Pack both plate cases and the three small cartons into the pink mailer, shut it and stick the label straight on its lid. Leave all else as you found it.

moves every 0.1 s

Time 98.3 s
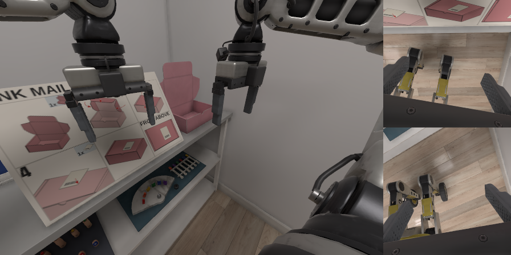C530 R527537325500600500583500556110e593497300 L463538311500600500583500556110e423495252 E465530

hold
R500499500 L500499500
R500495500e500495500 L500495500e500495500
R500490500e500489500 L500490500e500489500
R500485500e500485500 L500485500e500485500
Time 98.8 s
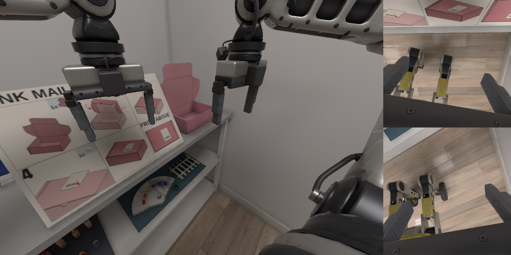C530 R527537325500600500583500556110e593497300 L463538311500600500583500556110e423495252 E465530

R500481500e500482500 L500481500e500482500
R500477500e499479500 L500477500e501479500
R500475500e499478499 L500475500e501478500
R500477500e499478499 L500477500e501479500
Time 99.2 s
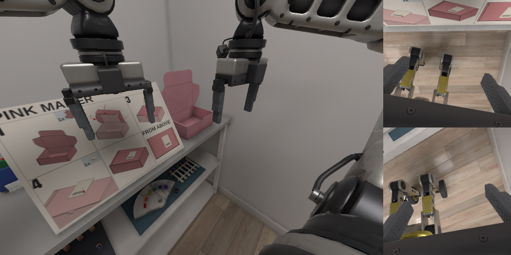C530 R527536325500600500583500556110e593496300 L463537311500600500583500556110e423494252 E465530

R500479500e500479500 L500479500e500480500
R500480500e500480500 L500480500e500480500
R500482500e500481500 L500482500e500481500
R500481500e500481500 L500481500e500481500
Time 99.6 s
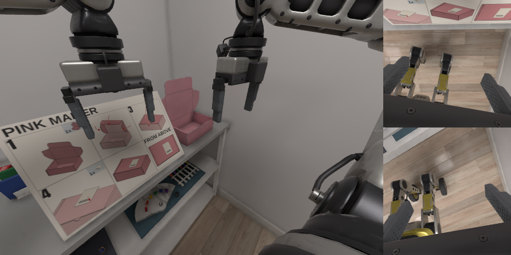C530 R527536325500600500583500556110e593496300 L463536311500600500583500556110e423494252 E465530

R500481500e500481500 L500481500e500481500
R500482500e500481500 L500482500e500481500
R500481500e500481500 L500481500e500481500
R500480500e500481500 L500480500e500481500
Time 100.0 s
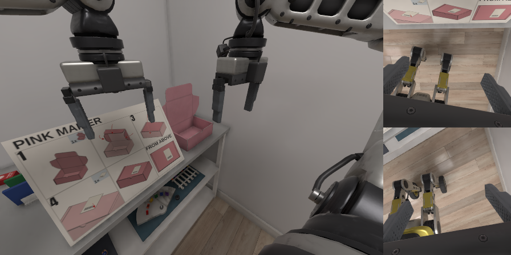C530 R528535325500600500583500556110e593496300 L463536311500600500583500556110e423494252 E465530

R500481500e500481500 L500482500e500481500
R500483500e500481500 L500483500e499481500
R500482500e500481500 L500481500e500480500
R500480500e500481500 L500480500e500480500
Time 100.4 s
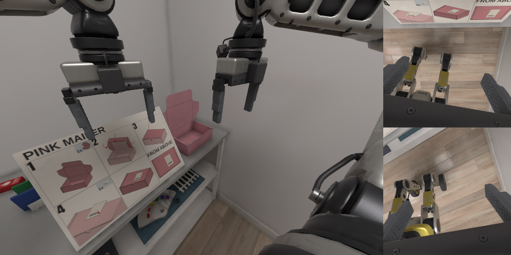C530 R528536325500600500583500556110e593496300 L463537311500600500583500556110e423494252 E465530

R500480500e500481500 L500480500e500481500
R500481500e500481500 L500481500e500481500
R500481500e500481500 L500481500e500481500
R500481500e500481500 L500481500e500481500
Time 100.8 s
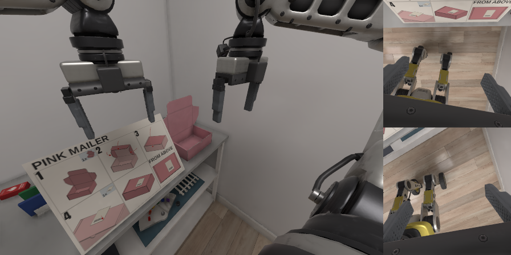C530 R528536325500600500583500556110e593496300 L463536311500600500583500556110e423494252 E465530

R500482500e500481500 L500482500e500481500
R500481500e500481500 L500481500e500481500
R500482500e500481501 L500482500e499481500
R500486500e501482502 L500485500e498482501
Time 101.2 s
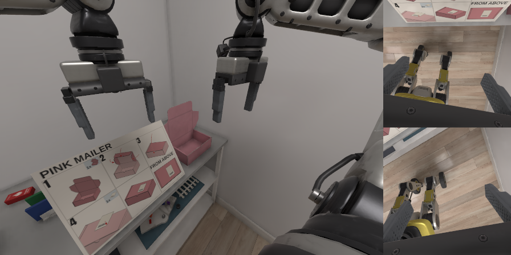C530 R527536325500600500583500556110e593496300 L463537311500600500583500556110e423494252 E465530

R500491500e501487501 L500491500e498487501
R500496500 L500496500e499494500
hold
hold
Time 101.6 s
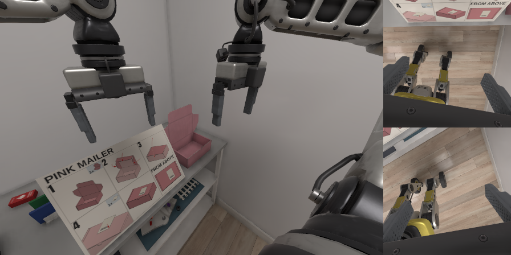C530 R527538325500600500583500556110e594497300 L463539311500600500583500556110e423495252 E465530

E504501
E523506
R500499500 E554514
E587523
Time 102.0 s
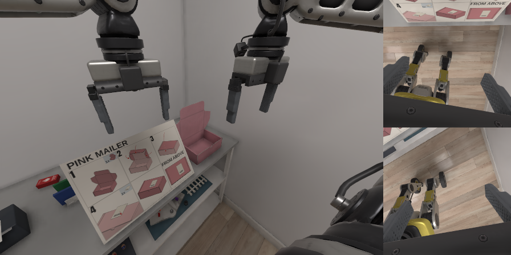C532 R541537321500600500590500544110e603496287 L475538315500600500590500545110e427494263 E473532

E611529
E621532
E614530
E590523
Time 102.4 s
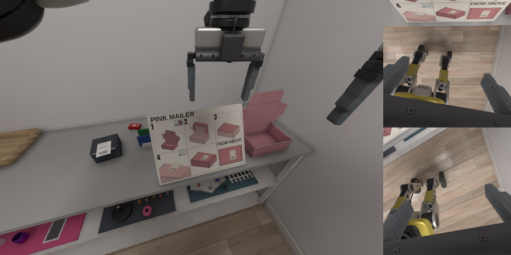C540 R581534290500600500600500495110e618493230 L521535317500600500600500495110e453491295 E502540

E555514
hold
hold
hold
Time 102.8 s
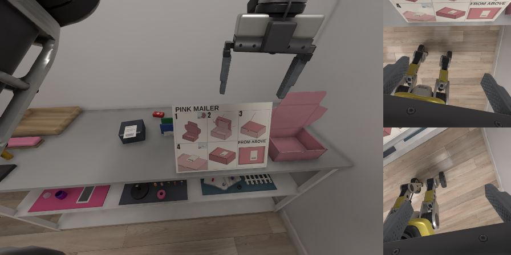C542 R588533279500600500598500482110e617493214 L532534314500600500598500482110e462490301 E510542

hold
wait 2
R489513507500512512500 L487501502501501500460
R479526514500524523500 L473502503501502500460
R475527516498529526500 L468501505501502499460
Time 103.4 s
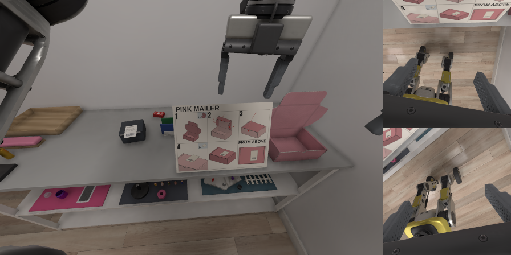C542 R584539282483598502592517464110e620497215 L527534314500600501598500480071e456490302 E510542

R474523515496529527500 L468501504502503499469
R475519514494529527500 L468502503e467499500
R477515514492529527500 L469502504501502500500e469499499
R478513514489529526500 L469502504501503500500e469502499
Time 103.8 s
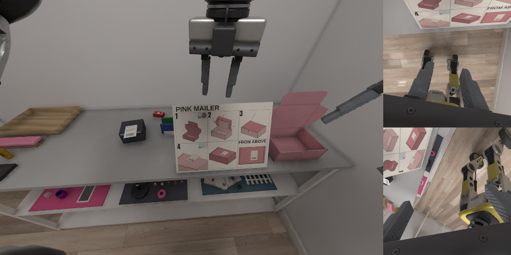C542 R573548289447584510554542427110e625508215 L513535316502600504597499477040e441490303 E510542

R480511514487528526500 L468502504501503500500
R483508514486527526500 L468501504502502500500
R485507514484526526500 L469501503502502500500
R487507514483525525500 L469501503501502500500
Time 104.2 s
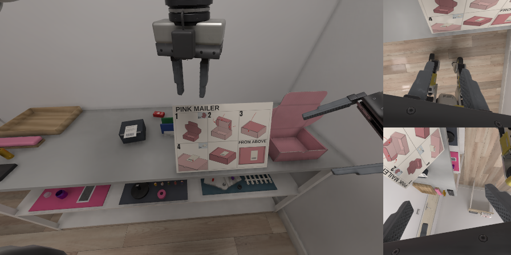C542 R566551294426564520507537408110e628520214 L500536318502600506596499473040e427492302 E510542

R490506515482524525500 L469502504501502500500
R493505516481523526500 L469502504501503500500e471506491
R495506515479522526500 L468502504501503500500
R496507514479521526500e499528495 L469501504502502500500
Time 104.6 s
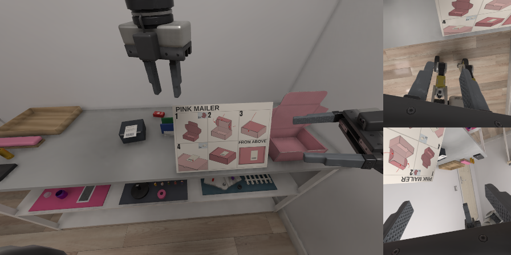C542 R561554302414536536460497408110e629534212 L484537320503600508595499469040e414496298 E510542

R498508514478520526500e498526492 L469502504502502500500
R501510514477520526500e497523492 L468502504501502500500
R502510514478519527500 L469502504501502500500
R504513513477518527500 L469502504502503500500
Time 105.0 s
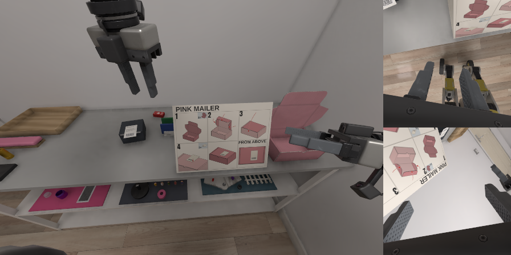C542 R561559308417516554446448433110e627544209 L470538322504599510594499466040e402501293 E510542

R505515512477517527500 L469502503
R506517511477517527500 L469502503501502500500
R506519510477516528500 L468502504501503499500
R506521508477515528500 L468501504502503499500
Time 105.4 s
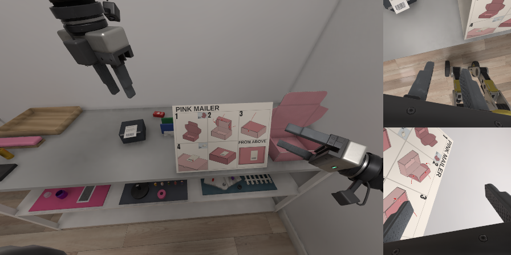C542 R564566313429505570465411471110e625552206 L456539323506599512592499462040e392508287 E510542

R507523507477515528500 L469501504502502500500
R507526504476515528500 L469502504501502500500
R506528503477515529500 L469502504501502500500e485510482
R504529501477515529500 L468502504502502500500
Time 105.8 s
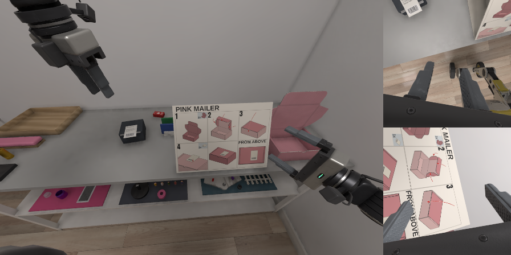C542 R567578315445504584507401510110e621561202 L442539325507599514591499459040e384513279 E510542

R503531499477515529500 L471501503502502500500
R502533496478515529500 L482501502
R501534494478515529500
R499535492478515529500
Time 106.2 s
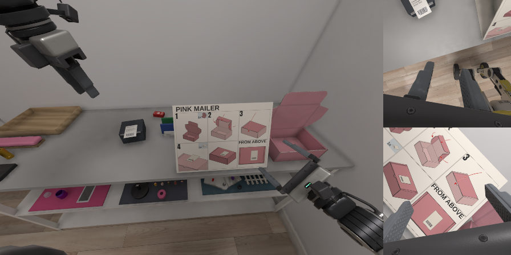C542 R568592313462514591554423534110e613572196 L434540326508598516590500457040e381517275 E510542

R496536490478515529500
R493537487478515529500
R491537484478515529500
R488537481477516529500
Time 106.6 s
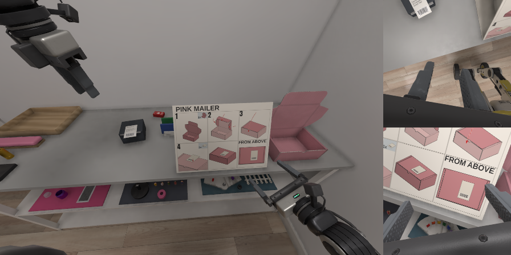C542 R565609308474530592588470535110e600582189 L434540326507598516590500457040e381517275 E510542

R487533481479515526500
R491520488488509516500
hold
R500501500499500500500
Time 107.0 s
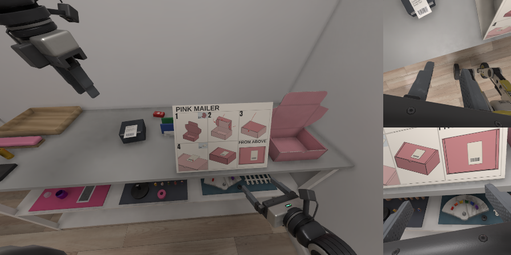C542 R561618302478542588597500525110e590587184 L434540326507598516590500457040e381517275 E510542

hold
R500499501
hold
B500500496
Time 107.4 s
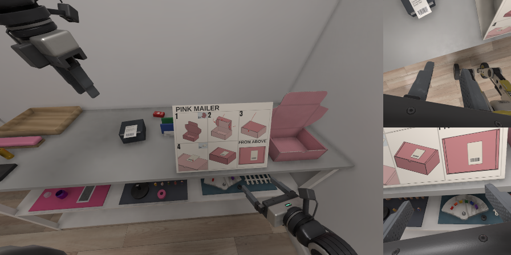C542 R561618303478542588597500525110e590587184 L434540326507598516590500457040e381517275 E510542

B500500488
B500500480
B500500472
R501500499 L501500500 B500500465
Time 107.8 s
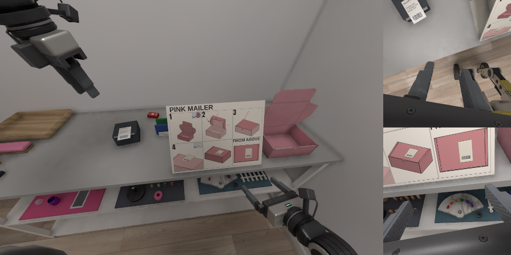C542 R561618303478542588597500525110e590587184 L434540326507598516590500457040e381517275 E510542

B500500457
L501500500500501500500 B500500450
B500500444
L500500501 B500500439
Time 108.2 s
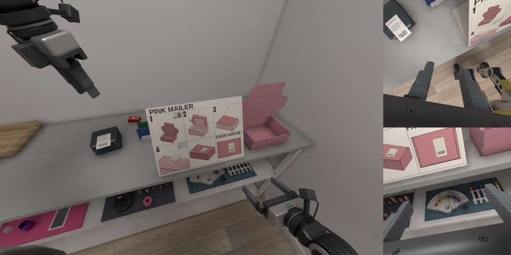C542 R561618302477542588597500525110e590586184 L434540326508598516590500456040e381516275 E510542

B500500434
B500500429
L501500500 B500500426
B500500423
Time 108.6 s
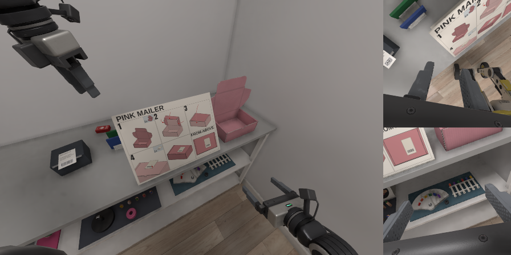C542 R561618302477542588597500525110e590586184 L435540326508598516590500456040e381516275 E510542

B500500421
B500500420
R501500500 B500500420
B500500420
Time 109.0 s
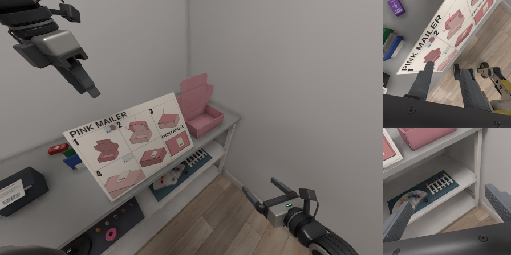C542 R561618302477542588597500525110e591586184 L435540326508598516590500456040e381516275 E510542

R500500500 B500500422
B500500424
B500500427
B500500431
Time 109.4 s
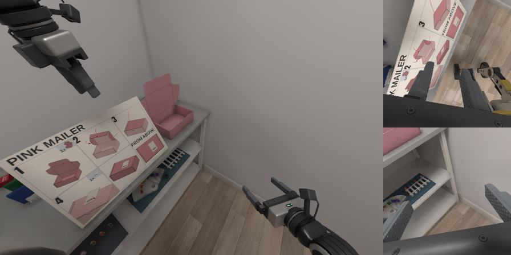C542 R561618302477542588597500525110e590586182 L435540326508599516590500456040e383516279 E510542

B500500435
B500500440
B500500447
L499500500 B500500454
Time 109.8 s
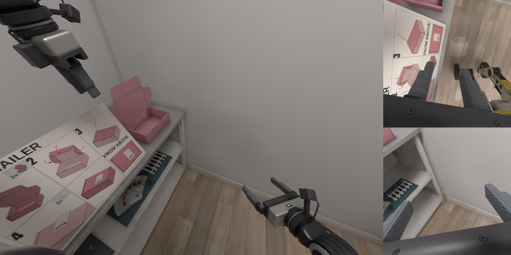C542 R561618302477542588597500525110e590586184 L435540326507598516590500456040e381516275 E510542

B500500460
L499500499 B500500467
R499500501 B500500475
B500500483
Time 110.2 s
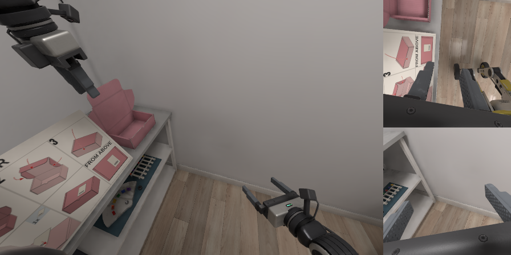C542 R561618302477542588597500525110e590586184 L434540326507598516590500456040e381516275 E510542

L499500500 B500500491
B502500500
B506500511
B512500523
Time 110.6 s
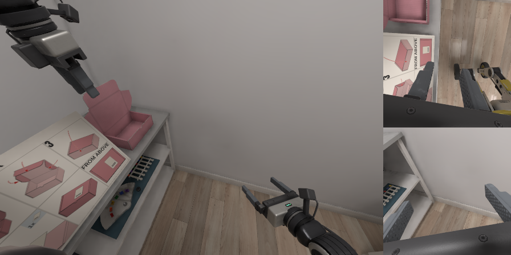C542 R561618303477542588597500525110e590587185 L434540326508598516590500456040e381517275 E510542

R499500501 L499500500500499500500 B519501535
B526501546
B531501555
R500501501 B535502562
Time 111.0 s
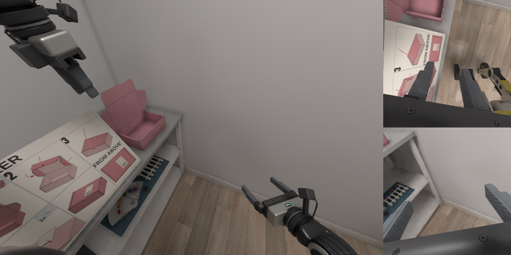C542 R561618303478542588597500525110e590587185 L434540326507598516590500457040e381517275 E510542

B538503568
L499501500 B540503573
R499500500 B541503575
B541503575
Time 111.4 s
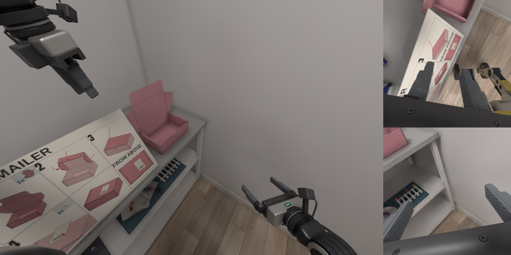C542 R561618303478542588597500525110e590587185 L434540326507598516590500457040e380517275 E510542

R499500500500499500500 B540503573
B538502569
B535502564
B531502557
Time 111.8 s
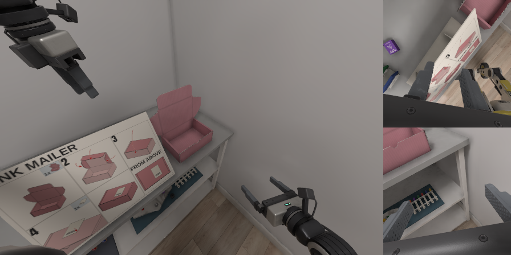C542 R561618303477542588597500526110e590587185 L434540326507598516590500457040e380517274 E510542

B526501547
R501499499 L500500500 B520501537
B514500526
B508500514
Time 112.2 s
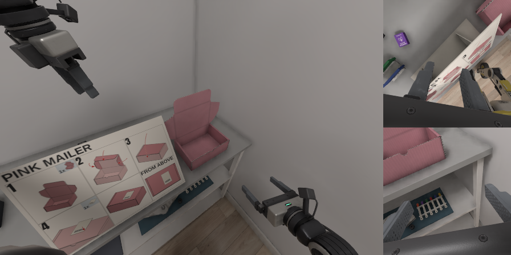C542 R561618303477542588597500526110e591586185 L434540326508598516590500457040e381517274 E510542

R501500499500501500500 L501499500
hold
hold
hold
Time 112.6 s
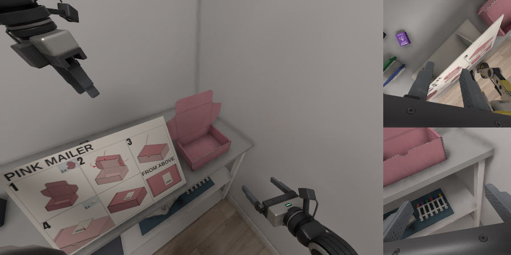C542 R561618303478542588597500525110e590587185 L434540326507598516590500457040e381517275 E510542

hold
L484516496500504499500
L469532491501508499500
L463538489501510498500
